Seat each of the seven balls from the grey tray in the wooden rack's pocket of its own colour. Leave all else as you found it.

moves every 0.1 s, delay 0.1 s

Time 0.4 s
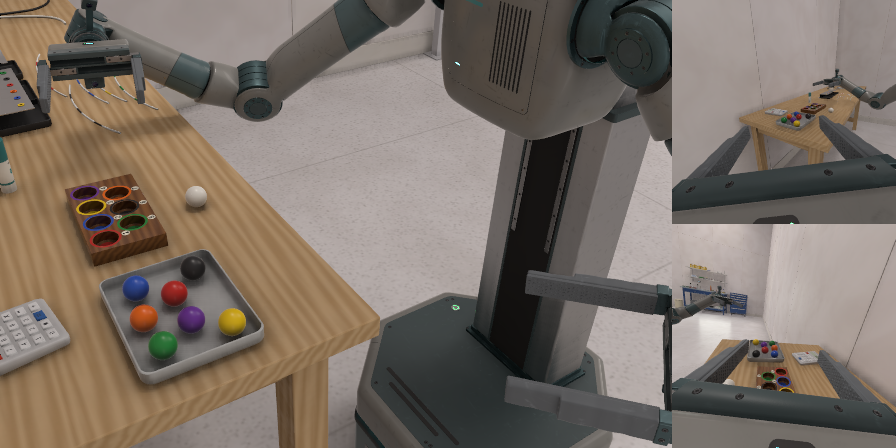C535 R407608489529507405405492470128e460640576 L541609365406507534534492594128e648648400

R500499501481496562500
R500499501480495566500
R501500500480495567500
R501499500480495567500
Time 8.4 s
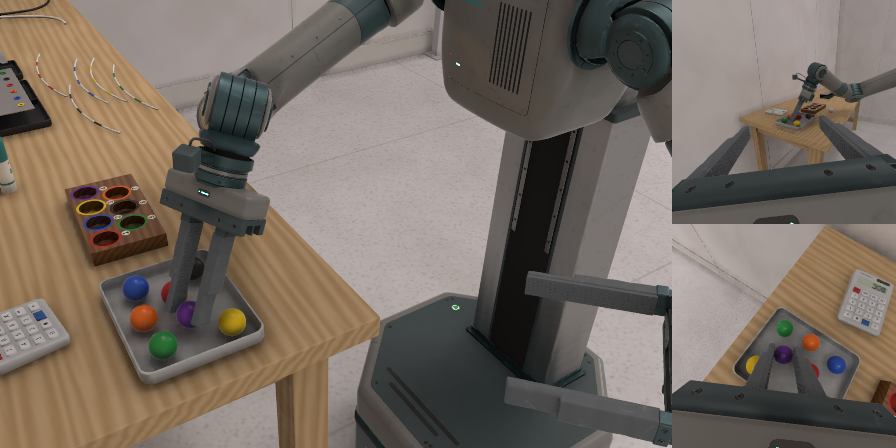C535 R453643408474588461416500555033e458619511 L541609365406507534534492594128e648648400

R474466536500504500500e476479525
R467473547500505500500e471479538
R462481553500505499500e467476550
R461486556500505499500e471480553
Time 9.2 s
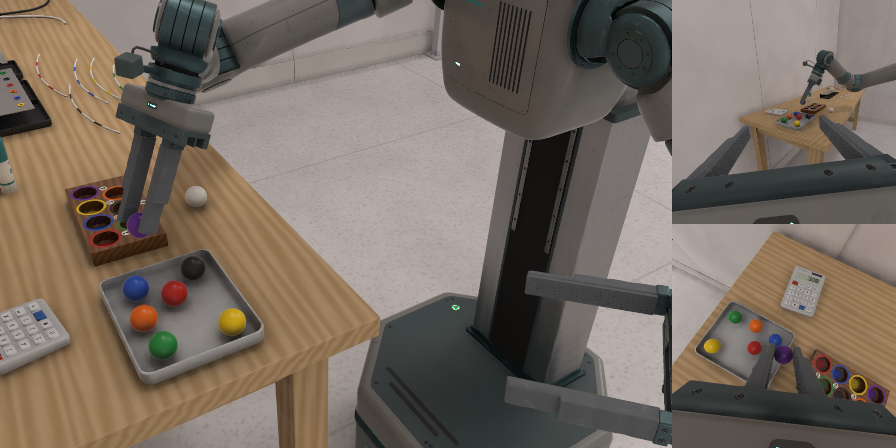C535 R432628436471588464422500563033e442607536 L541609365406507534534492594128e648648400

R459499557500506500500
R459500557500505500500
R460502556500505500500e498501549
R460503556500505500500e500501548
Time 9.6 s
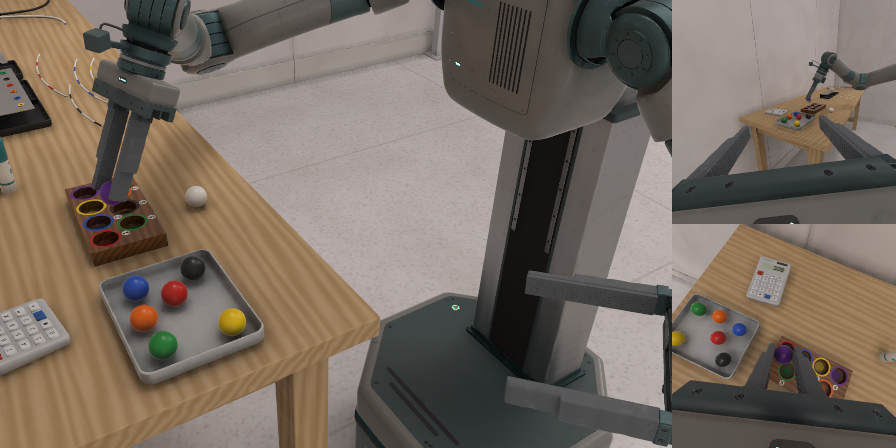C535 R417627455469589466427500568033e439606554 L541609365406507534534492594128e648648400

R460507556501506500500e502502547
R461510555501506500500e504502546
R467515546501505500500
R475517536500504500500
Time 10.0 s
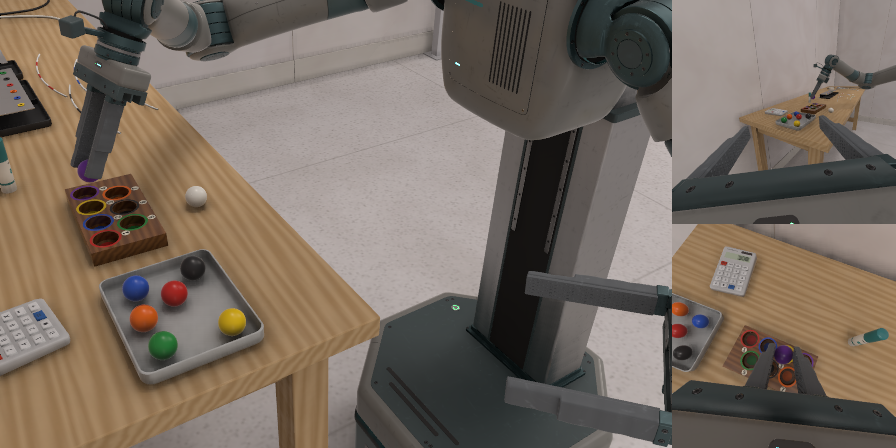C535 R403629474467589468431500572033e439606570 L541609365406507534534492594128e648648400

R485513521
R493507511
hold
hold
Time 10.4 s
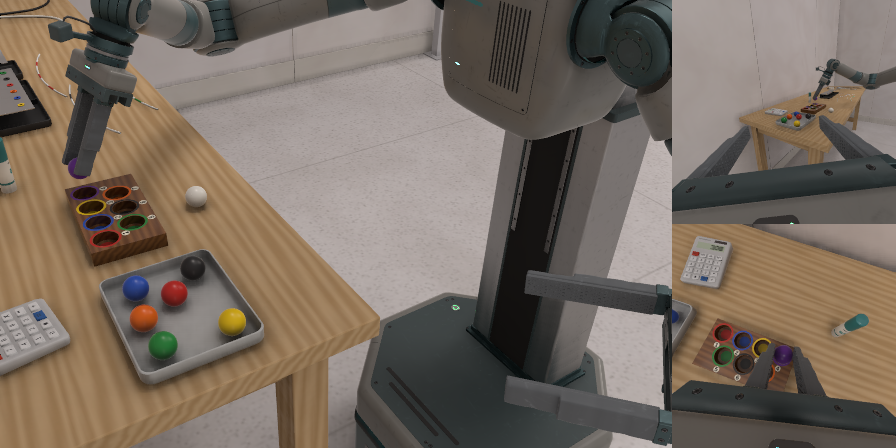C535 R396634483466589469433500575033e441608579 L541609365406507534534492594128e648648400

hold
R501511501
R501521501
R501527501
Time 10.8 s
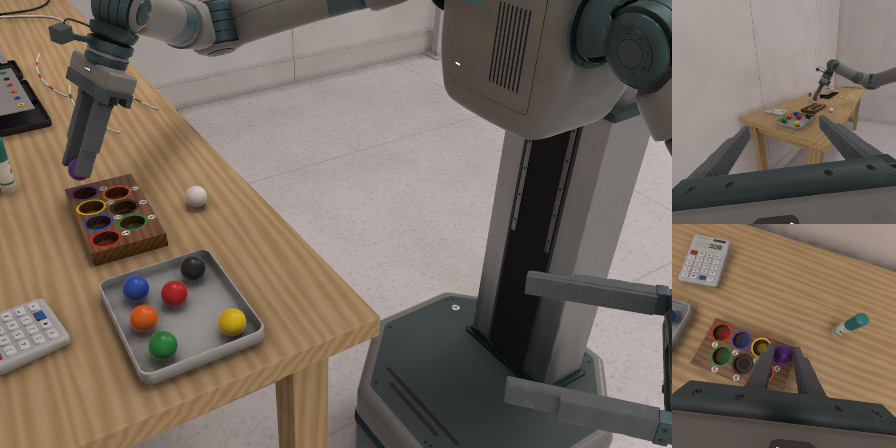C535 R396636483466589469434500575033e441608579 L541609365406507534534492594128e648648400

R500522500
R500514501
hold
R501502501
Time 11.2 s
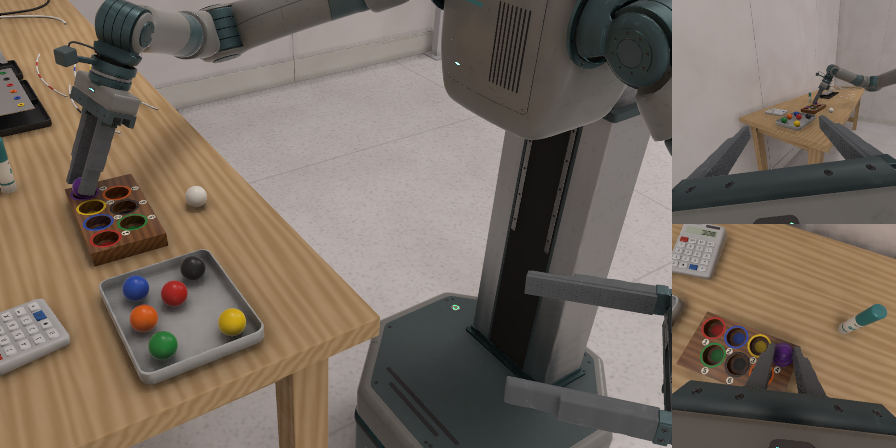C535 R396643483466589469433500575033e443612580 L541609365406507534534492594128e648648400

R501499501500500500510
R501499501500500500506
hold
hold
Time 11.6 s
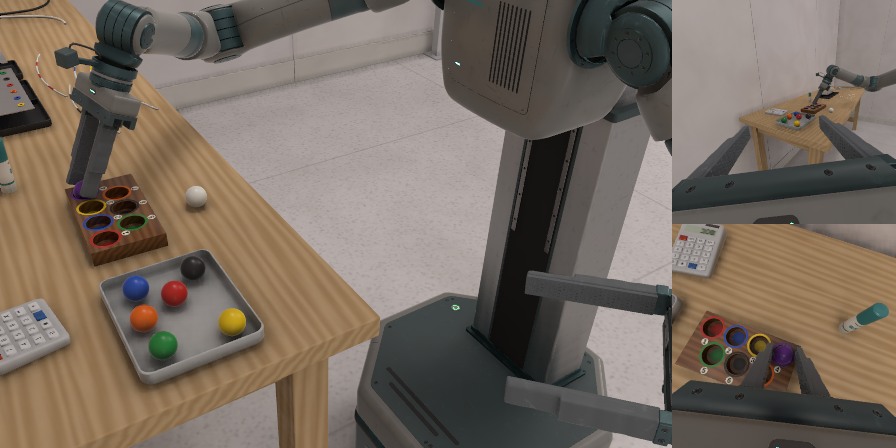C535 R396644483466589469433500575039e443612580 L541609365406507534534492594128e648648400

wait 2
R500488501
R501476499
R507466487500499500500
R516466473500498500500
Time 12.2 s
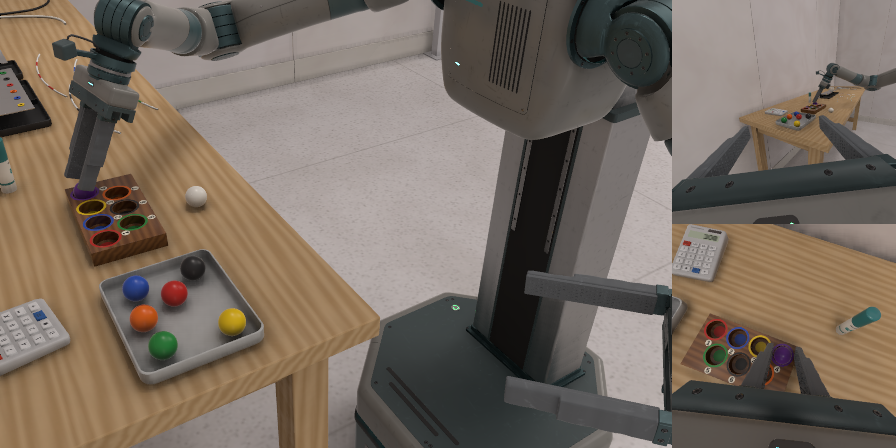C535 R396639483466589469434500575039e442610580 L541609365406507534534492594128e648648400

R524472457500496500500
R529480448500496500504
R533487442500496500500e497499444
R534491440500496500500e500501442
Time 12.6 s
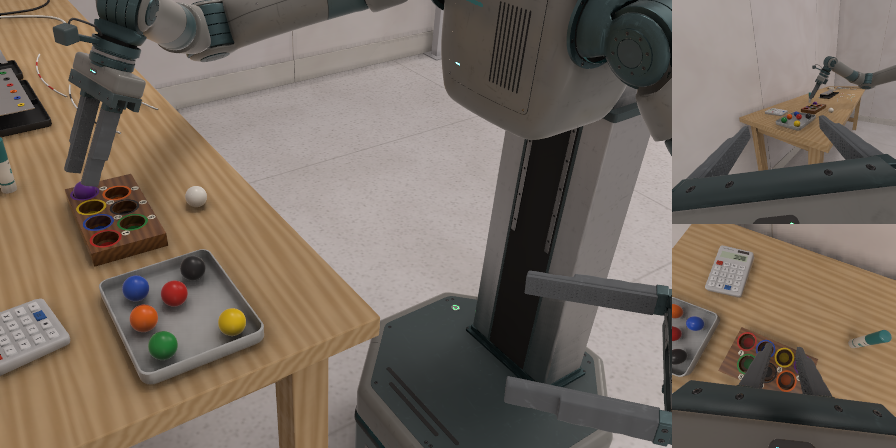C535 R404630468467589468431500572043e439606568 L541609365406507534534492594128e648648400

R534493439499496501500
R534495439499496501500
R534498440499496501500
R534499440500496500500
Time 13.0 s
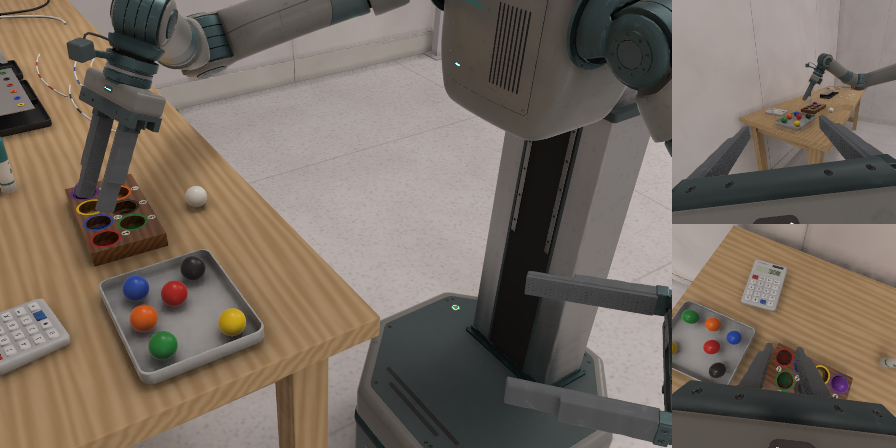C535 R416629447468589466427500569043e440606548 L541609365406507534534492594128e648648400

R534502440500496500500
R534504440499496500500e517500444
R534507440499496500500
R533511443499496500500
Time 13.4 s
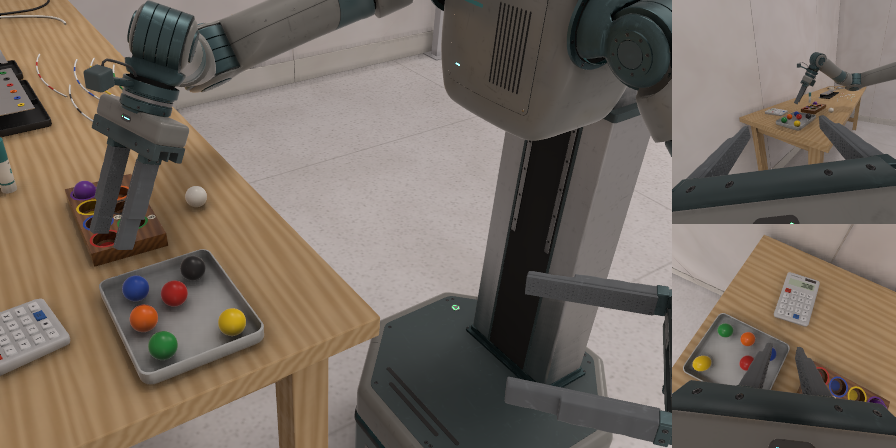C535 R428630426470589465424500565043e444605529 L541609365406507534534492594128e648648400

R527515452499497501500
R521517464499497501500
R512513479
hold
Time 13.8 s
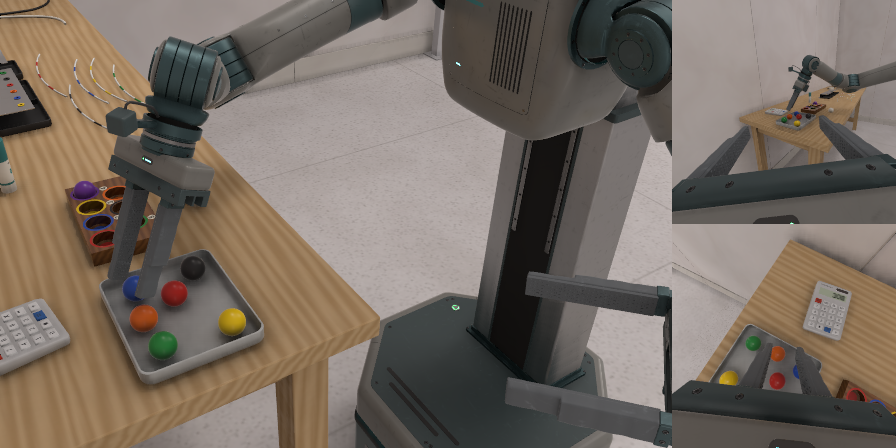C535 R437635410471589464422500562043e450605514 L542609365406507534534492594128e649648400

hold
hold
hold
R501512501
R501523501
